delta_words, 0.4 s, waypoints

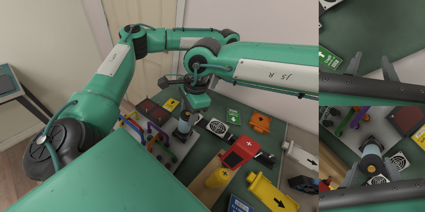R 100 323 269, 0 100 0, -23 0 97, 55. L 273 363 523, 0 100 0, -15 0 99, 43. Base. Camera 474, 0 72 70, 100 0 0

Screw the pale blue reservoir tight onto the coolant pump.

R down 1 ccw 31 close 8 L right 0 B500500500
